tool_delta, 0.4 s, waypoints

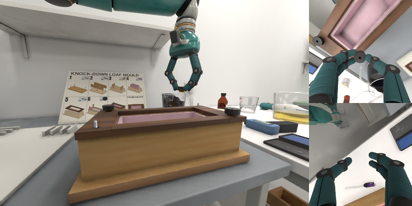R 383 -15 29, 1 100 1, 33 -1 95, 40, tips 0 -29 145, 12 28 146, -12 28 147. L 86 -5 329, -2 100 -1, -81 -1 58, 21, tips 0 19 145, 12 -17 147, -12 -19 147. Base. Head 7 9. Camera 174, 0 15 99, 100 0 0

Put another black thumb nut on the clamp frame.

R500500500500500500501t500500500i500500500m500500500 L448464523501498445485t500495499i500504499m500504499 B500500500 E499500
